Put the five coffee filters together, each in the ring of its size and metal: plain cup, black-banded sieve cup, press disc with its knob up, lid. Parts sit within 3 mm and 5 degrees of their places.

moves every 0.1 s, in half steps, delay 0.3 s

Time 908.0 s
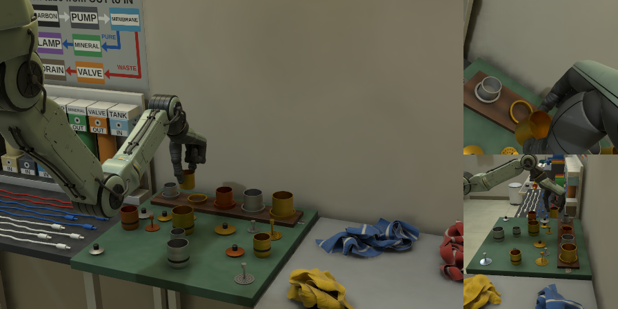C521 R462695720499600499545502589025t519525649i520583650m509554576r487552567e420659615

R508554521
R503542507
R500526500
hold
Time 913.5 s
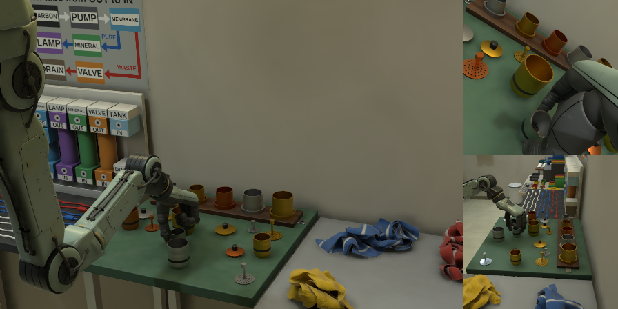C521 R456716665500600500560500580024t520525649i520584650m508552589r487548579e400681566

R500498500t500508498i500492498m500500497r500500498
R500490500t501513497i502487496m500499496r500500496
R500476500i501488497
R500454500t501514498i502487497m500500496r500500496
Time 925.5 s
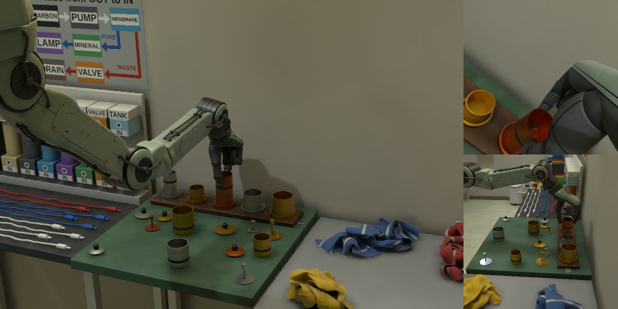C521 R487698721500600500533500594033t519519649i520589650m508554576r487552568e435649619

R477476438500506500500t500497500m499500506r500498505
R470496419498508501500m500499505r500498505
R467512407498510501500i500501500m500499503
R466522405498512501500
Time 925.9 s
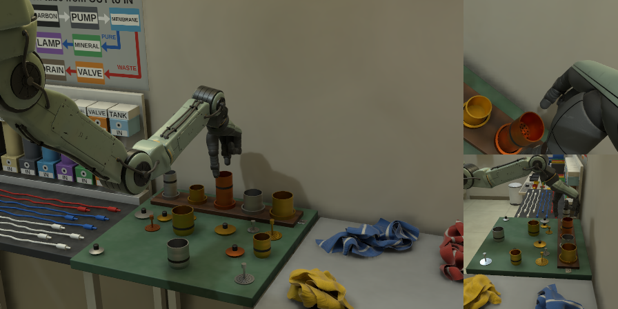C521 R484689716500600501535499594050t519509649i519602650m508553585r487550575e432656614

R466524405498512501500m500500501r500500501
R465524404498510501500
R465524404496510502500
R465524404496510502500
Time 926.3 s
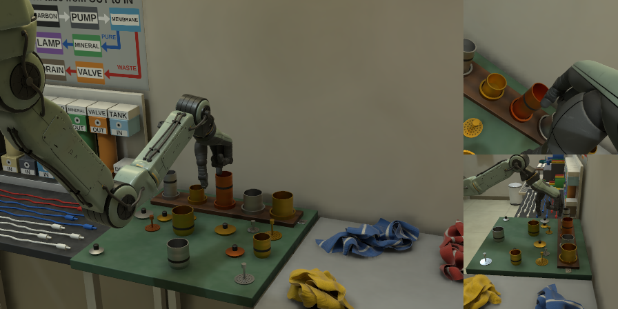C521 R477692696501600501543499590050t519509649i519603650m508552589r487548579e422669598

R465526404498510501500
R465526404498510501500
R466524405498510501500
R468522409498510501500
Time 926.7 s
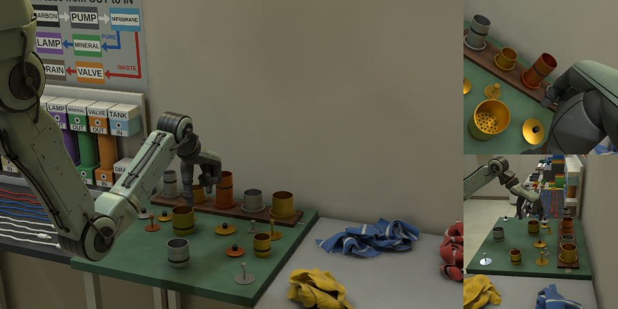C521 R469697674501600500550499587050t519509649i519603650m508552589r487548580e411678580

R470522415498510501500
R474520428498508501500
R479516443498506501500
R486510462498504501500
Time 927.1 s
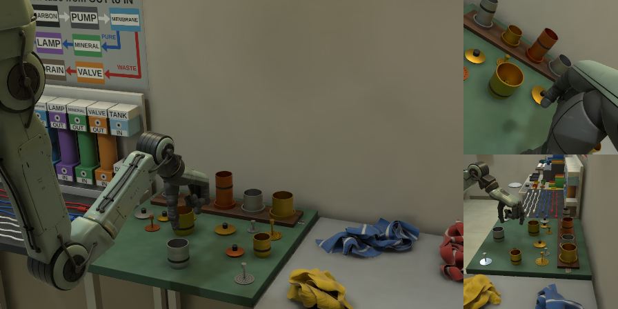C521 R462701654501600501556499583050t519509649i519603650m508552589r487548580e399682563

R492506479
R496504491
hold
R500500500
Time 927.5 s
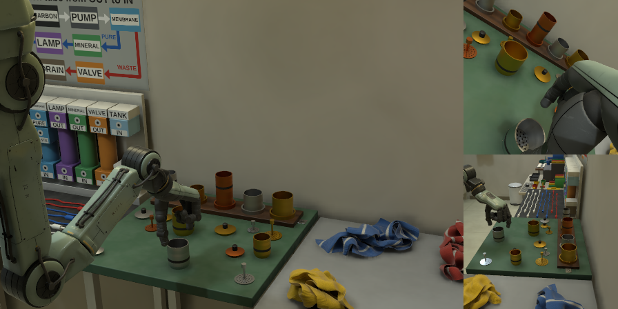C521 R458704643500600500560499580050t519509649i519603650m508552589r487548580e393682555

hold
R500502500t500502500i500499500
R502516499t500505500i500496500
R502530499
R502532499500502500500t500505500i500496500
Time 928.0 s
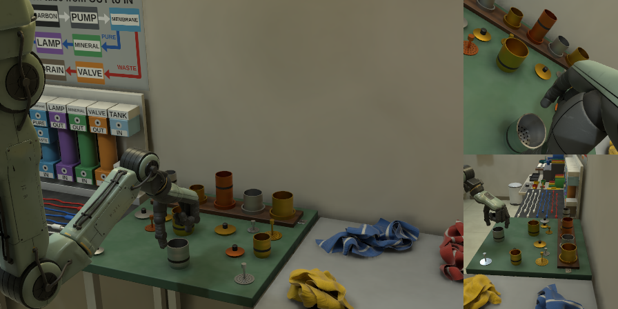C521 R457705642500600500560500580050t519509649i519603650m508552589r487548580e393682555

R500528500t500504500i500495500
R500518500t500504500i500495500
R500510500t500504500i500495500
Rt500504500i500495500
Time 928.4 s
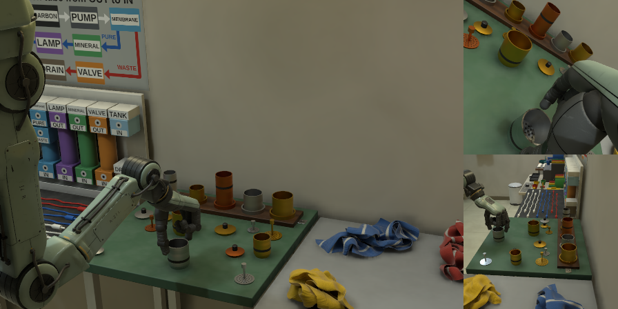C521 R458711642500600500560500580041t519514649i519598650m508552589r487548580e391682553

Rt500504500i500495500
Rt500504500i500495500
Rt501504500i500498500
Rt501502500i501496500
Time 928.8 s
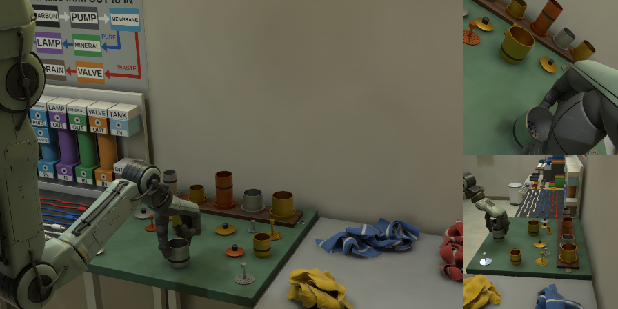C521 R458712642500600500560500580034t519519649i520592650m508552589r487548580e391682552

R500498500t501507499i501491499m500500497r500500497
R501488502t500512498i501487498m500500496r500500496
R506478508
R520472528t500514498i501486498m500500496r500500496
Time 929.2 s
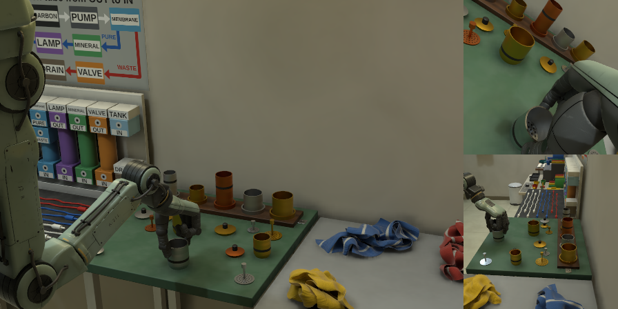C521 R458712642500600500560500580032t520520649i520590650m508552589r487548579e391682552

R535468550t501514498m500500496
R549470570m500500496r500500497
R559474581m500500496r500501497
R560474584
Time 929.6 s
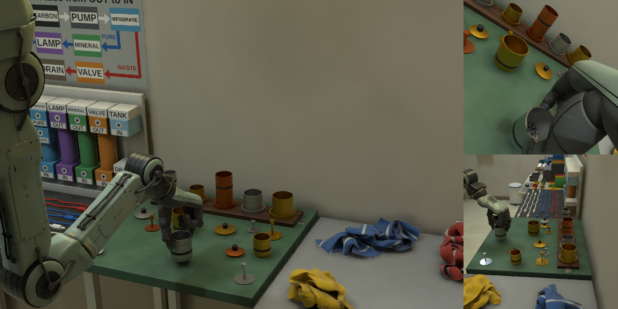C521 R462707648500600500560500580031t519521649i519589650m508553583r487549574e397682560

R561472586m500500496r500501497
R560474584
R560474584m500501497r500501497
R559474587
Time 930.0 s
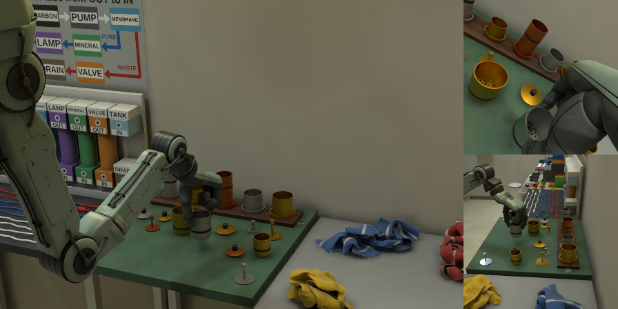C521 R475701667500600499560501580031t519521649i519589650m508553579r487550571e412678579

R559474587
R560474584m500501499r500501499
R560474584
R559478582
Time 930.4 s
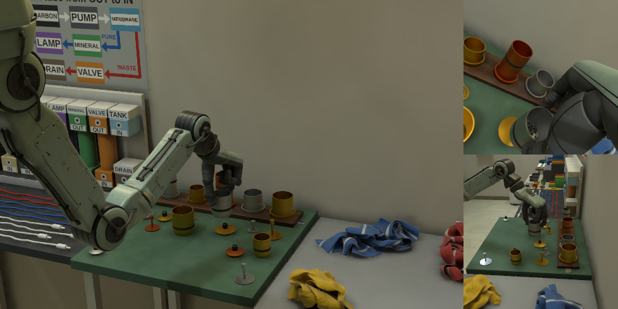C521 R489695686499600499560501580032t519521649i519589650m508554576r487550568e425669596

R556484580
R547494566
R535506550
R520516528
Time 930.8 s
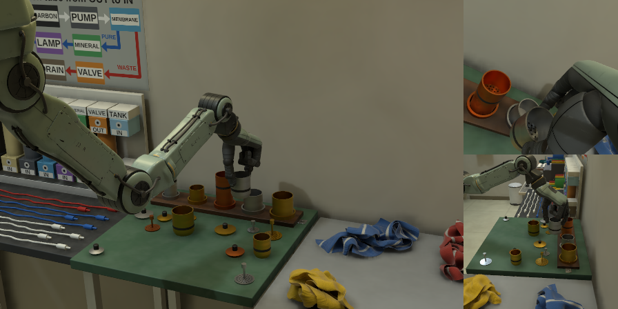C521 R502691704499600499560501580032t519521649i519589650m508554575r487551567e437654612

R508518512
hold
R500504500
hold
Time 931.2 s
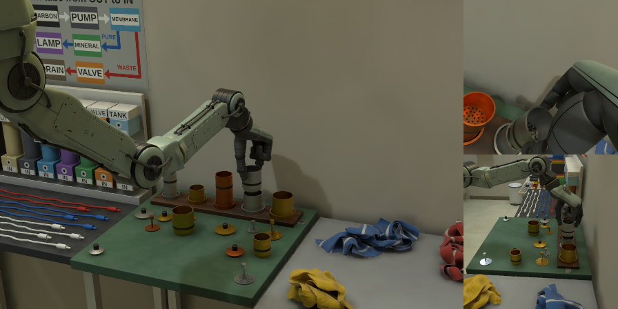C521 R507693712500600499560501580032t519521649i519589650m508554575r487551567e441647617

hold
R501502502
R501506502
R501510502
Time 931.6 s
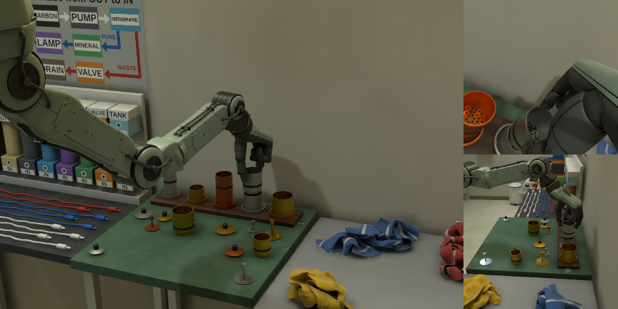C521 R507694712500600500560500580032t519521649i519589650m508554575r487551567e441648617

R500514500t500513498
R500512500
R500508500
R500504500
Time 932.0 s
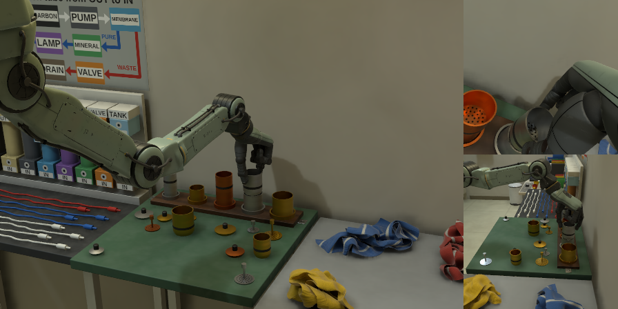C521 R507696712500600500560500580032t519521649i519589650m508554575r487551567e441648617

hold
hold
hold
R500502500t500507499i501493499
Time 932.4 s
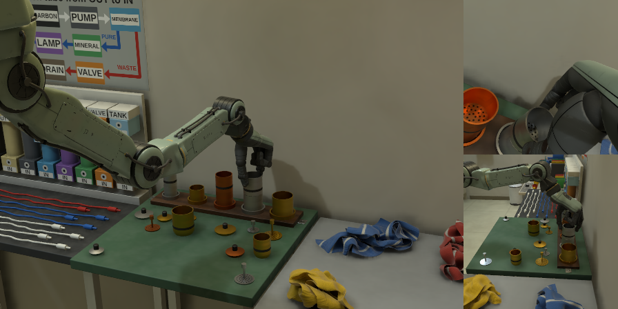C521 R507697712500600500560500580032t519521648i519589650m508554575r487551567e441648617

Rt501500500i500499500
Rt500499500i500501500
Ri500501500
Rt500499500i500501500
R500500500i500501500
R500490500t500495500i500505500m500500501r500500501
R501476497t500493500i500509500m500499506r500498506
R501458493t501494500i501507500m500499507
R500452482t501498500m500500507r500499506
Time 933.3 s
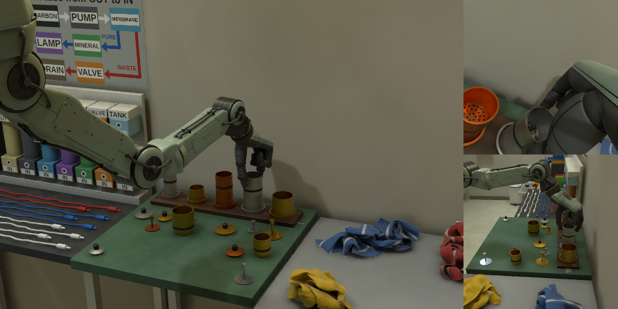C521 R507697712500600500560500580036t519518649i519592650m508554575r487551567e441648617

R502464457m500500507r500499506
R503486432m500499506r500499506
R505508413m500499505
R507524404
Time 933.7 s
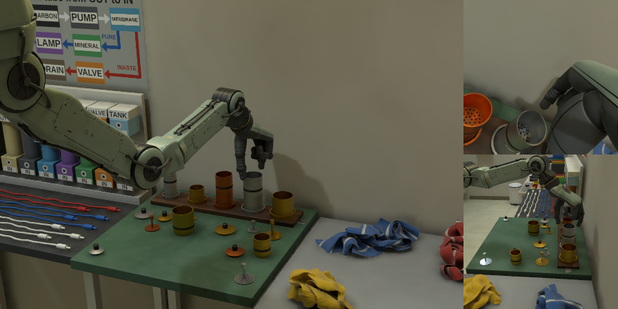C521 R507688709500600500560500580045t519512649i520600650m508554583r487549574e441650615

R505532400r500500501
R505536400m500500501
R505536400499502503500
R507536399
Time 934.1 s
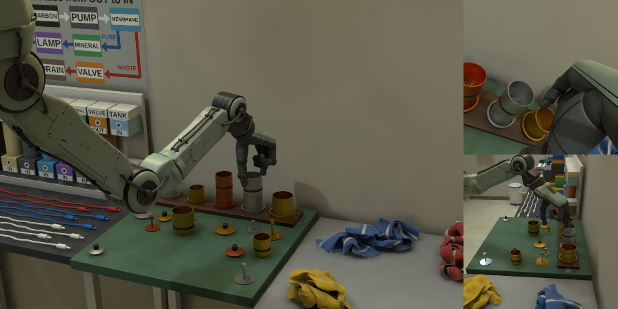C521 R508691690501600500560499580044t520513649i520600650m508552589r487548579e437661601

R506534402
R505534409
R505532427
R503528445
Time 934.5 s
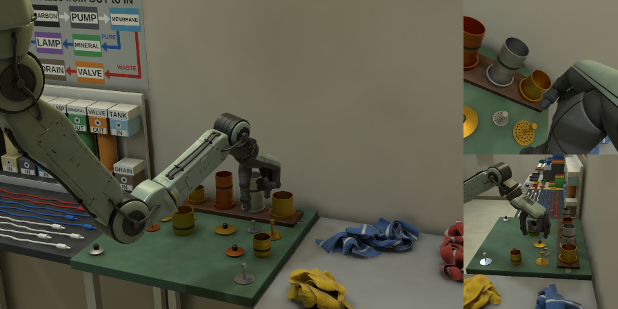C521 R510698668500600501561500579044t520513649i520600650m508552590r487548580e432670587

R501524469
R500518487
R500512496
R499504498499502498500
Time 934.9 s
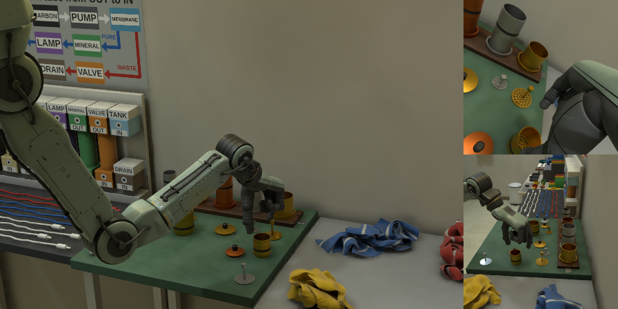C521 R510705653500600500561500579044t520513649i520600650m508552590r487548580e428674579

R500500500
R500498500500500500500
hold
R500502500t500502500i500499500
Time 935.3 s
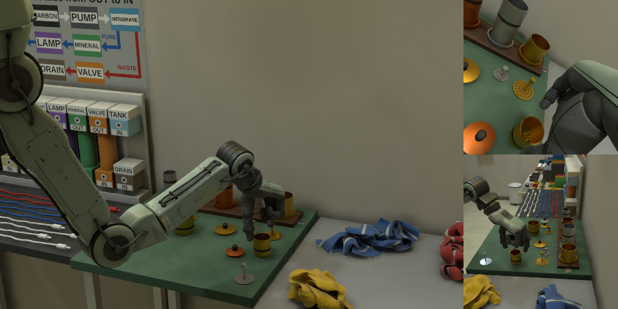C521 R510707651500600500562500579044t520513649i520600650m508552590r487548580e427674578

R502516499t500506500i500496500
R502528499
R502532499t500505500i500496500
R502528499t500504500i500495500
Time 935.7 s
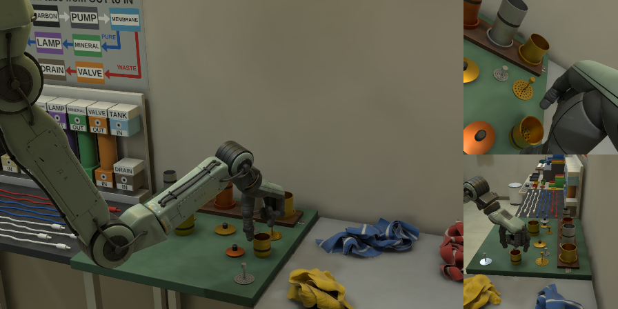C521 R510707652500600500562500579043t520514649i520599650m508552590r487548580e427674578

R500520500t500504500i500495500
R500510500i500495500
Rt500503500i500494500
Rt500503500i500494500
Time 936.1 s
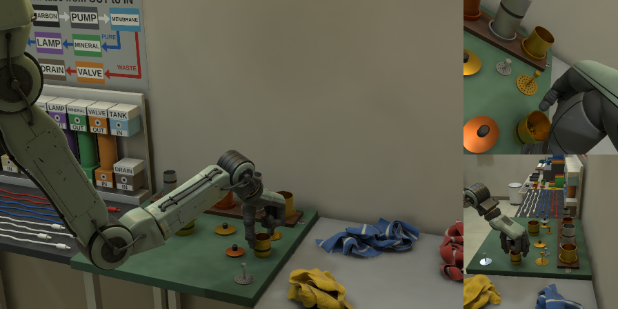C521 R511714651500600500562500579034t520520649i520593650m508552590r487548580e426675578

Rt500504500i500494500
Rt500504500i500494500
Rt500504500i500498499
Ri500494499m500500499
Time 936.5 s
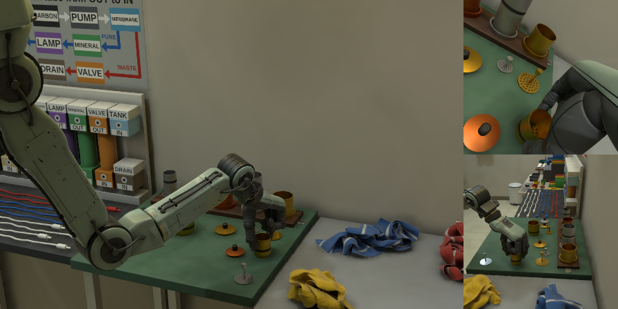C521 R511715651500600500562500579027t519523649i520587650m508552590r487548580e426675578

Rt501508499i501490498m500500496r500500497
R500498500t501512497i502486497r500500496
R498488501m500500496
R499476503t501514497i502486497m500500496r500500496
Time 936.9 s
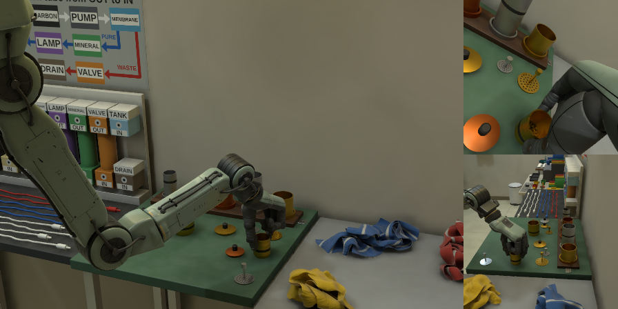C521 R511715651500600500562500579025t519525649i520585650m508552589r487548580e426675578

R494456512m500500496
R487440524m500500496r500500497
R475436545m500500496r500501497
R462444565
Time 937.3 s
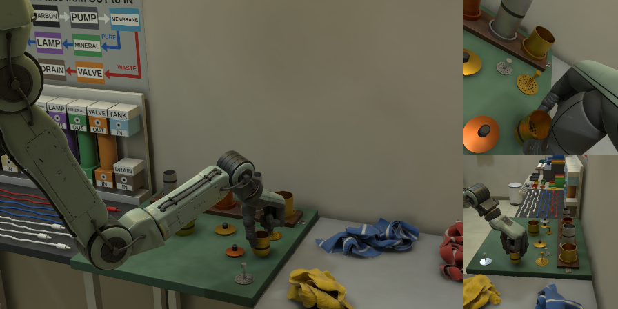C521 R511711652500600500562500579024t520525648i520583650m508553584r487549575e427674579

R456456579m500500497r500501497
R452466585m500501497r500501497
R450474586
R452474585
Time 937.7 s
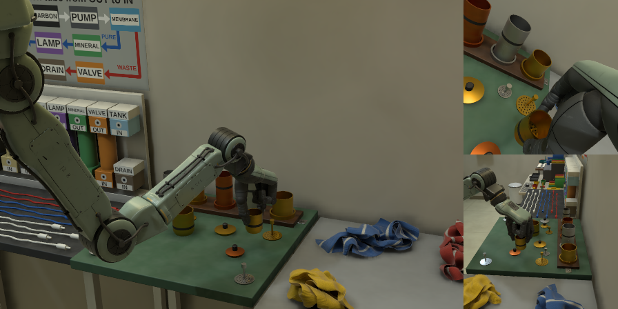C521 R504698663500600500562500579024t519525648i520583650m508553579r487549571e428672586

R452474585m500501499r500502499
R450474586
R450472586
R450472586
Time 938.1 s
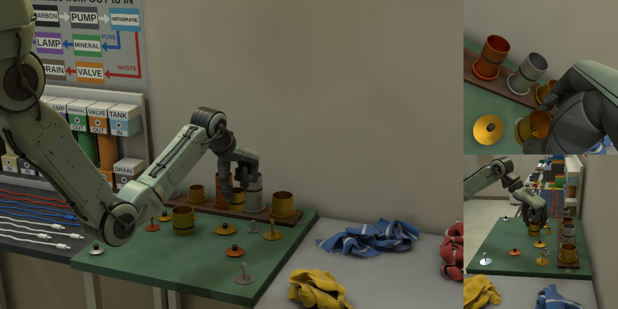C521 R493692682500600500562500579024t519525648i520583650m508554577r487550568e427668597

R450474586
R452474585
R452474585
R451478583
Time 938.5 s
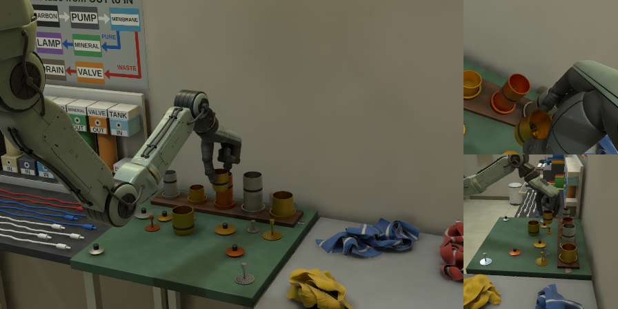C521 R482686702500600499562500579025t519525648i520583650m508554576r487552568e426661609

R455494577
R460512566
R473538546
R484556527
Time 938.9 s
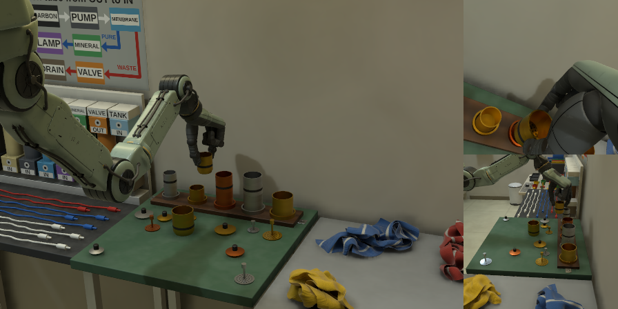C521 R471681721500600499562501579025t519525648i520583650m508554576r487552568e423653622

R493562512
R499556503
R501540497
R501524497
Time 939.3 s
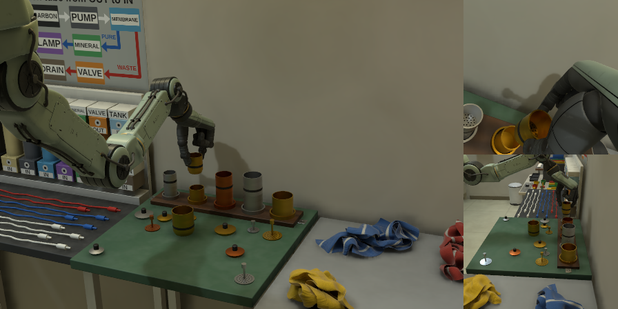C521 R466690730500600499562501579025t519525648i520583650m508554576r487552568e421651625

R501512497
hold
hold
hold
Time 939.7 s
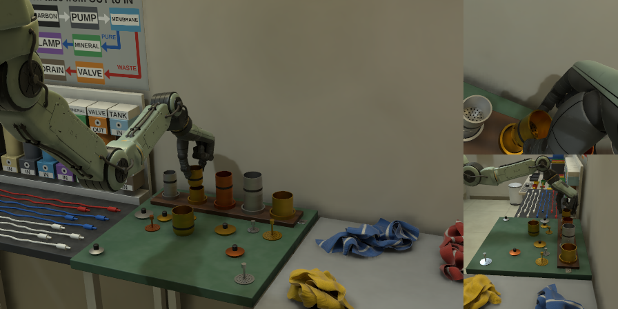C521 R466698730500600500562500579025t519525648i520583650m508554576r487552568e420652624

R504502503
R504506505
R504510503
R502512499
R500510500
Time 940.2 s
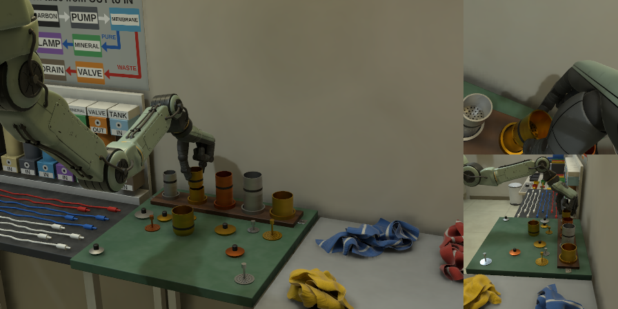C521 R466699730500600500562500579025t519525648i520583650m508554576r487552568e421652624

R500508500
R500504500
hold
hold
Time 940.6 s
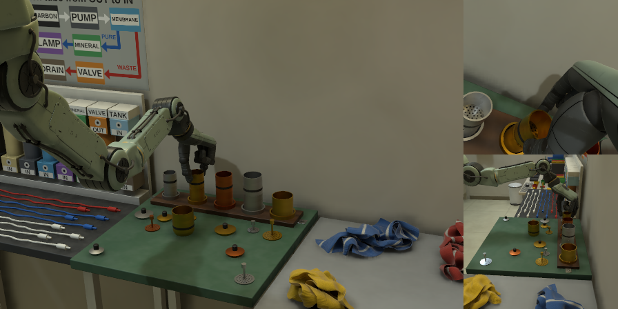C521 R466701731500600500562500579025t519525648i520583650m508554576r487552568e421652624

hold
R500502500t501507499i501493499
Rt501500500i500499500
Rt500499500i500501500
hold
